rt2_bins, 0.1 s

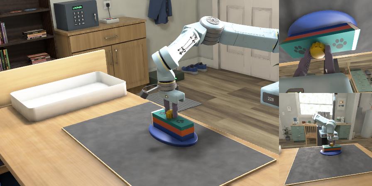R 710 -94 900, 0 0 -100, -2 -100 0, 35. Camera 1510 968 1437, -51 -80 -33, -82 56 -8

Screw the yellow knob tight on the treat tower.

0 125 129 128 128 128 86 153
